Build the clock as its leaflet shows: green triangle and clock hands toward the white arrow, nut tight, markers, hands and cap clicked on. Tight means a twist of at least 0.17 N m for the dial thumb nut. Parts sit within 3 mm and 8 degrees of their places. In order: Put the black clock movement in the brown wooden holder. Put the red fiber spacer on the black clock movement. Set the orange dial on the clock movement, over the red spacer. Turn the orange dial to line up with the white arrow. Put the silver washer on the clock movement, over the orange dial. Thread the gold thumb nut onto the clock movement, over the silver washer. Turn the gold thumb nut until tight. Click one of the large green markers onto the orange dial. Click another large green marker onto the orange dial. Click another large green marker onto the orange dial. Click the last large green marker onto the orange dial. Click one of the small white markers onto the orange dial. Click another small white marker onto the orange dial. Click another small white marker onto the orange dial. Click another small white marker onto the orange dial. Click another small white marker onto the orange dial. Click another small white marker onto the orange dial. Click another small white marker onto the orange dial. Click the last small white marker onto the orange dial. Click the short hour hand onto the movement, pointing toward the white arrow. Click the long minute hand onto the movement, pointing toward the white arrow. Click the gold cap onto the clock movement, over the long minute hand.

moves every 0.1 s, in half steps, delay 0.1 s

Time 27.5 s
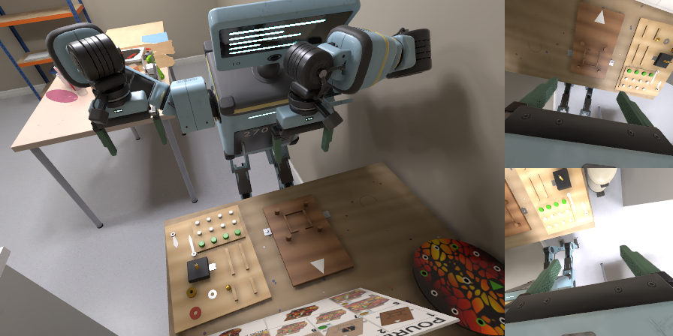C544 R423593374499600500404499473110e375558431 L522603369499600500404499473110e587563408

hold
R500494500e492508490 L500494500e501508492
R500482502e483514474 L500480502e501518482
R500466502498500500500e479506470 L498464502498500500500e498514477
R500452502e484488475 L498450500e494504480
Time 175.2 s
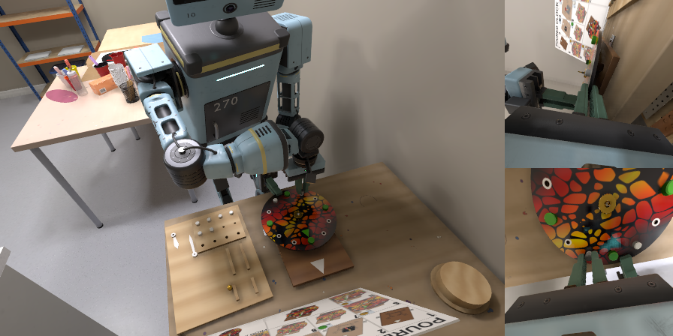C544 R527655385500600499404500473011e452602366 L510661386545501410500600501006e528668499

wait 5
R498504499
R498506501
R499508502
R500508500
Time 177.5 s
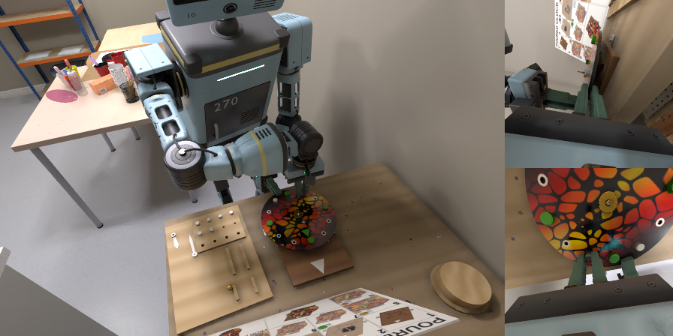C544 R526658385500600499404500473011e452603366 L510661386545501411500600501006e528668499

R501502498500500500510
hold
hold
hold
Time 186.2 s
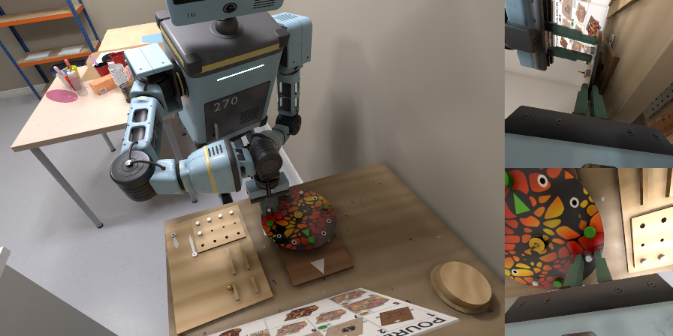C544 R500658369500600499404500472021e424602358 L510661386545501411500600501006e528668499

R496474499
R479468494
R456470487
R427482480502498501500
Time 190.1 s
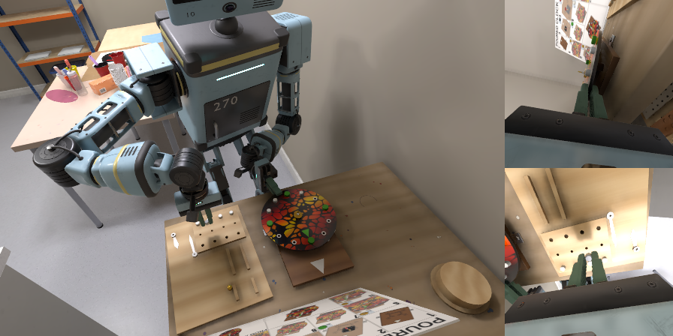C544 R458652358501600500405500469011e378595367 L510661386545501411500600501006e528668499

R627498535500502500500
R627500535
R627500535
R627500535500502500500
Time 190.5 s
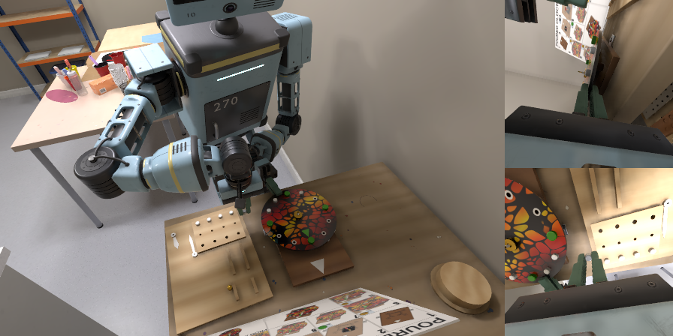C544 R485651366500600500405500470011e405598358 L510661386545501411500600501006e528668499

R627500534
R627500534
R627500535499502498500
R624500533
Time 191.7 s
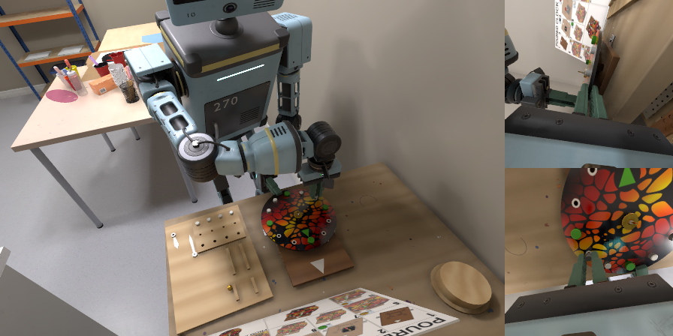C544 R536655380500600500404500472011e460601370 L510661386545501411500600501006e528668499

hold
hold
R500500500500502500500
hold
hold
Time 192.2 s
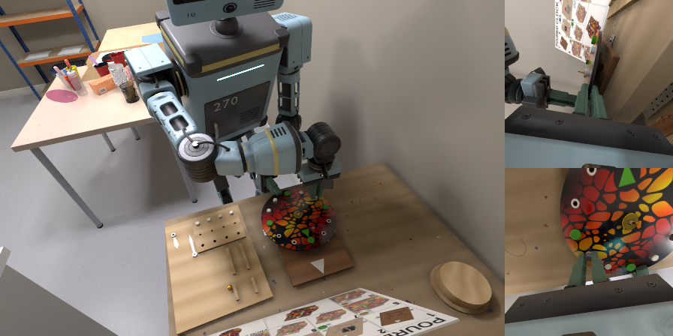C544 R536656380500600500404500473011e460601370 L510661386545501411500600501006e528668499

hold
R500502500
R502506501
R502508501
R500508500
R500508500
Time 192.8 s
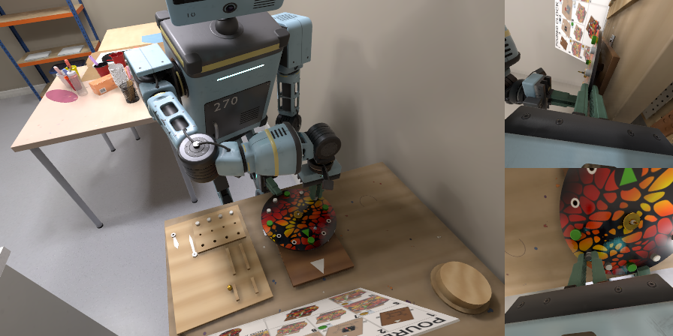C544 R536656380500600500404500473011e460601370 L510661386545501411500600501006e528668499

R500508500
hold
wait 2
R500512500
R500518500
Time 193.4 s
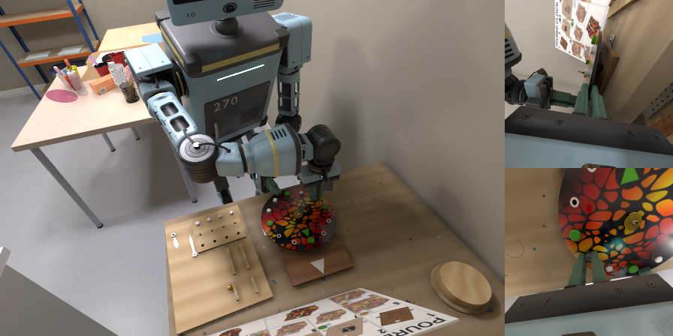C544 R536658380500600500404500473011e460602370 L510661386545501411500600501006e528668499

R500520500
R500518500
R501506498
R501498498
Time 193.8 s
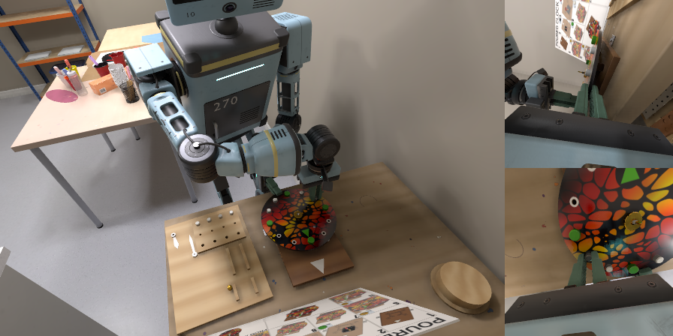C544 R536658380500600500404500473011e460602370 L510661386545501411500600501006e528668499

R500496500
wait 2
R500498500
R501502498500500500510
hold
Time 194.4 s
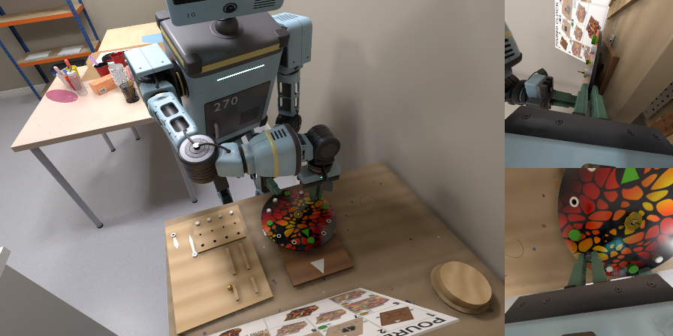C544 R536658380500600500404500473011e460602370 L510661386545501411500600501006e528668499

hold
hold
R499498502
R499488502
R496474499
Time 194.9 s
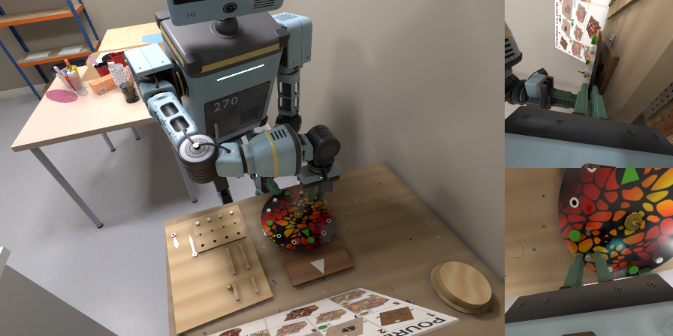C544 R536658380500600500404500473021e460602370 L510661386545501410500600501006e528668499

R472468496
R442470493500498500500
R403484489
R376496488500498500500
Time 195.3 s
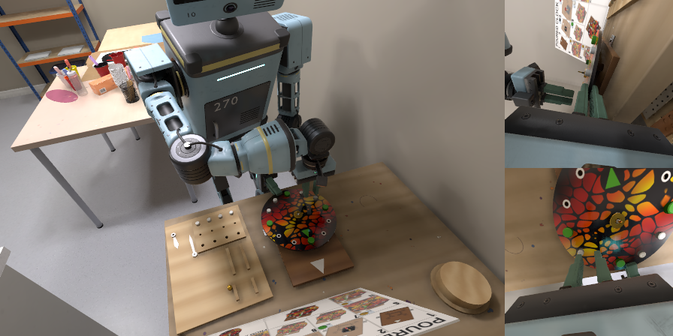C544 R530652379501600500404501472021e454599366 L510661386545501410500600501006e528668499

R362500485501498502500
R360500485501498502500
R362502485502498501500
R364502486502496501500
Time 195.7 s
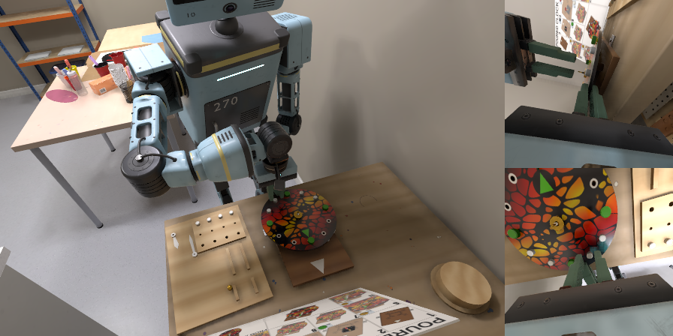C544 R502651376501600499404500471021e427600358 L510661386545501410500600501006e528668499

R370504488
R386510489e384488517
R425526492
R464536495499498502500
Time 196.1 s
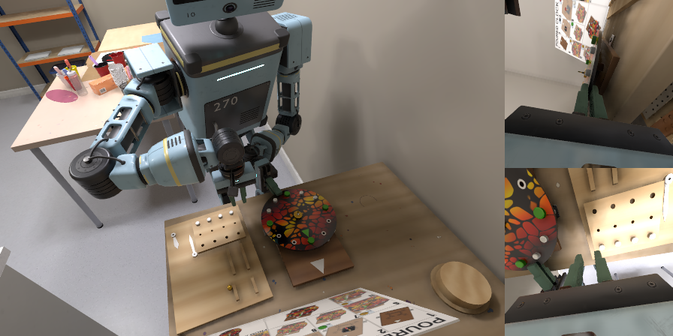C544 R475652374501600500405501469021e399598359 L510661386545501411500600501006e528668499

R488534498
R496522499
R500512500
R502506501
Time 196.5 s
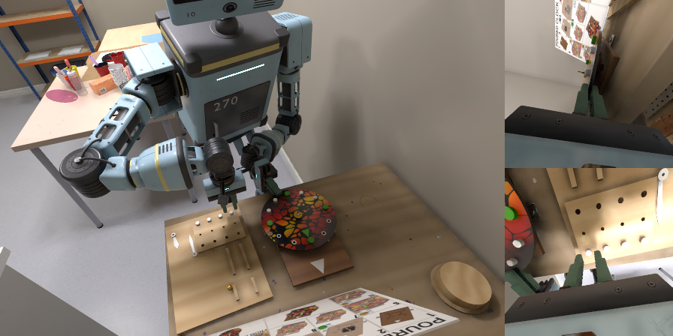C544 R470658373500600499405500468021e394600361 L510661386545501411500600501006e528668499

hold
hold
hold
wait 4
R501516498
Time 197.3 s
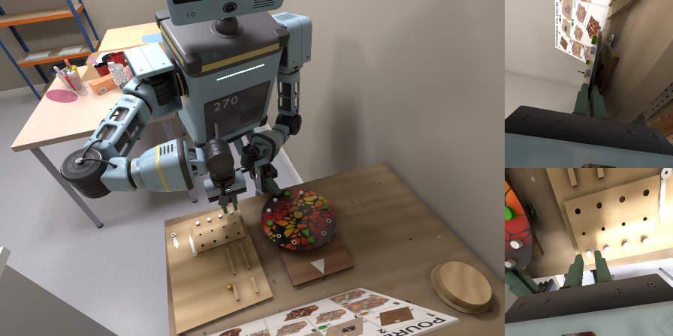C544 R470659373500600499405500469021e394601361 L510661386545501411500600501006e528668499

R501530498
R500524500
R500508500500500500478
hold
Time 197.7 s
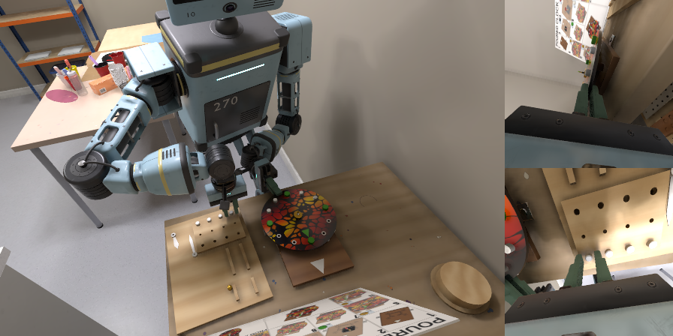C544 R470663373500600499405500468021e394603361 L510661386545501411500600501006e528668499

hold
hold
R500498500
R500486500
R501472498
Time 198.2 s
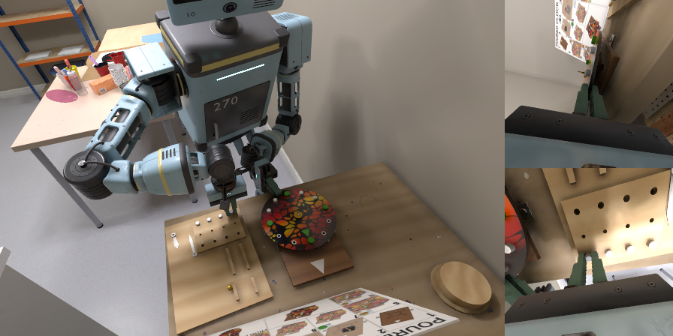C544 R470663373500600499405500469011e394603361 L510661386545501411500600501006e528668499

R506456494
R519448485
R550460465502502501500
R579480445502504501500
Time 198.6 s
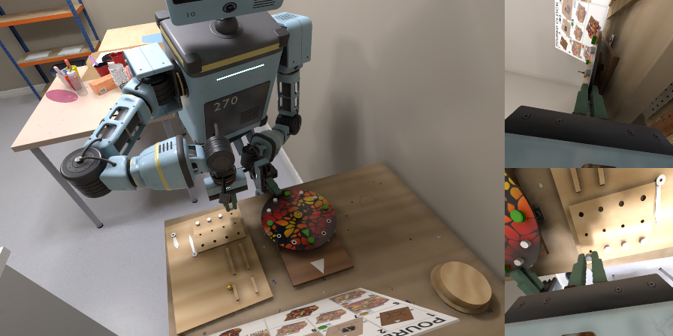C544 R472654372500600499405500469011e396599360 L510661386545501411500600501006e528668499

R595494435500504500500
R600498432e595492489
R596500433498502499500
R588502439498504499500
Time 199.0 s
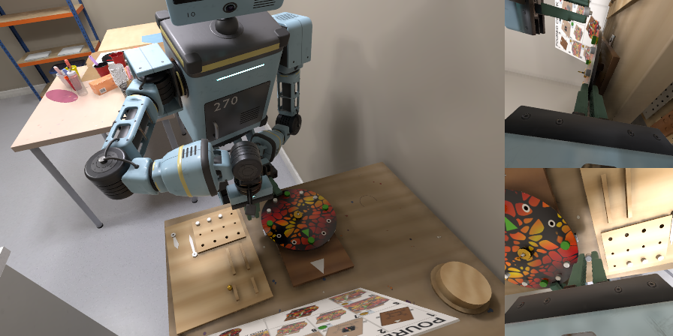C544 R491651359500600501404500471011e414598357 L510661386545501411500600501006e528668499

R564508455
R538514472
R517518486
R505518497498500499500
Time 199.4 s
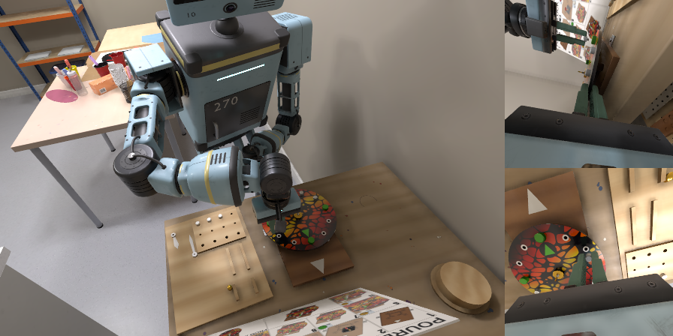C544 R505653349500600501404500473011e429598358 L510661386545501411500600501006e528668499

R500514500
hold
R501502498
hold
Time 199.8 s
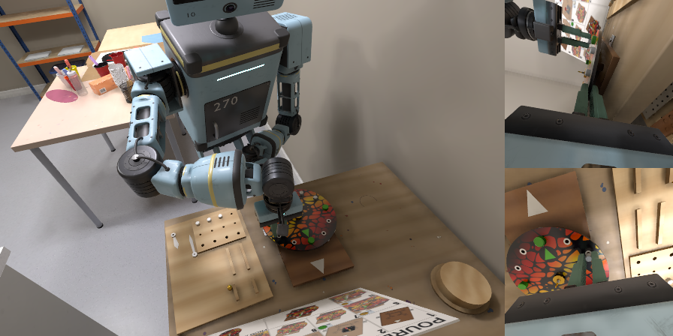C544 R505655348500600500404500473011e429599358 L510661386545501411500600501006e528668499

R500502500
hold
hold
hold
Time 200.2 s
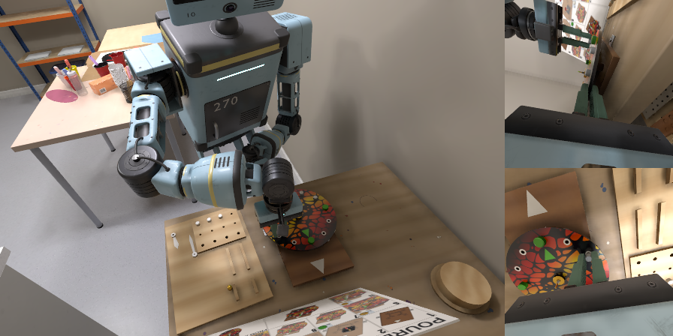C544 R505656348500600500404500473011e429599358 L510661386545501411500600501006e528668499

hold
R501502498
hold
R502506499
R502508499
R500508500
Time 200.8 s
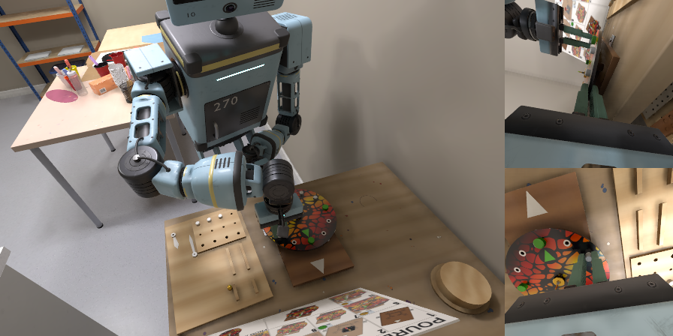C544 R506657348500600500404500473011e430600358 L510661386545501411500600501006e528668499

R500506500
R500504500
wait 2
R500512500
R500518500
